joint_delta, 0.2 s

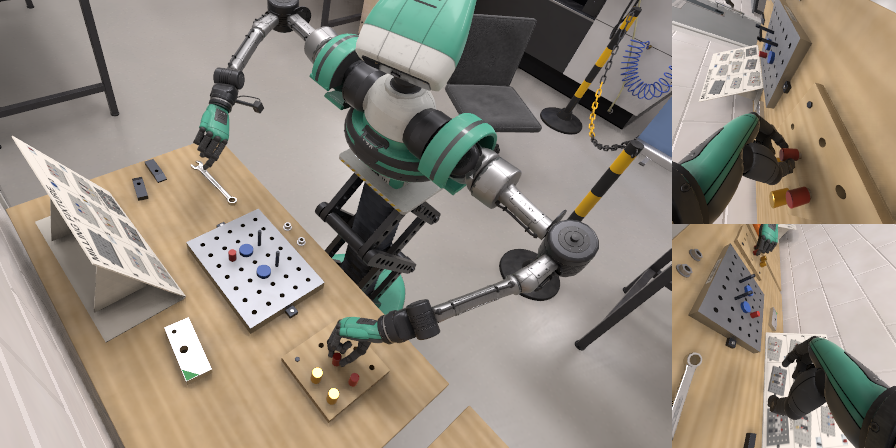R joints 57 101 -60 133 99 -21 -49, 444 -263 159, 57 -3 -82, 36 90 22, 32, tips 15 14 124, 15 79 125, 6 44 74, -10 40 67, -22 39 60. L joints 45 92 -61 113 115 -26 -87, 470 337 46, 54 11 -84, -24 97 -2, 5, tips 15 -34 124, 15 -64 125, 6 -43 72, -10 -41 64, -21 -39 57. Torso joints 274. Base. Camera 850 564 970, -51 -43 -75, -75 64 14

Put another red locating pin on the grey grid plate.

R500500500500501500499500t500500500i500500500m500501500r500500500l500500500 L500500501501500499501495t501490497i501511497m500500497r500500497l500500499 B500500500
